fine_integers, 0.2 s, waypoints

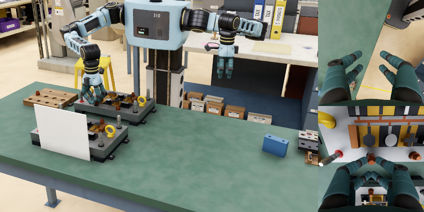R 517 -105 84, 0 0 -100, 0 100 0, 14, tips 19 -14 131, 19 16 131, -19 6 128, -19 -5 128. L 308 423 218, 0 1 -100, -95 -30 0, 38, tips 19 27 131, 19 -27 131, -19 -27 131, -19 28 131. Base. Camera 1655 651 717, -84 -33 -44, -37 93 1
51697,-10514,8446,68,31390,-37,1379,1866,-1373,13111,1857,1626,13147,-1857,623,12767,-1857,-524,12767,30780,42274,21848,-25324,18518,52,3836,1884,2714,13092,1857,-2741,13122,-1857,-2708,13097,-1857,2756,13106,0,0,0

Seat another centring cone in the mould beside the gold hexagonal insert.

51713,-10688,8493,74,31395,-35,0,1866,5,12539,1857,-611,12155,-1857,-424,12249,-1857,487,12279,30773,42264,21853,-25319,18516,54,3858,1884,2718,13088,1857,-2764,13065,-1857,-2663,13119,-1857,2743,13120,7,-3,2
